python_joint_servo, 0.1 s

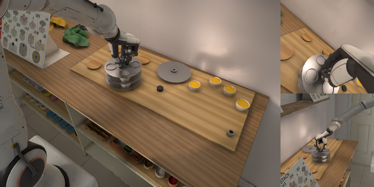R joints -14 10 115 -26 23 22, 641 137 973, 0 -1 -100, 100 6 0, 13, tips 22 50 176, 34 84 178, 8 84 178, -15 61 79, -31 59 72. Torso joints 505. Base. Camera 55 -348 1514, 60 39 -70, 55 -83 1
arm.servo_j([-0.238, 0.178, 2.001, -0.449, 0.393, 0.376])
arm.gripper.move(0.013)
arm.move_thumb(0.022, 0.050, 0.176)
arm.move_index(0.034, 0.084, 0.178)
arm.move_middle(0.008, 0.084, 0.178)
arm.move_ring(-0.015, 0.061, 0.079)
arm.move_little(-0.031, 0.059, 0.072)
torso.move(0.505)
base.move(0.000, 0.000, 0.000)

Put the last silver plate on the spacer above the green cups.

arm.servo_j([-0.239, 0.179, 2.005, -0.458, 0.387, 0.388])
arm.gripper.move(0.000)
arm.move_thumb(0.024, 0.076, 0.167)
arm.move_index(0.031, 0.071, 0.173)
arm.move_middle(0.008, 0.071, 0.172)
arm.move_ring(-0.015, 0.062, 0.079)
arm.move_little(-0.030, 0.059, 0.072)
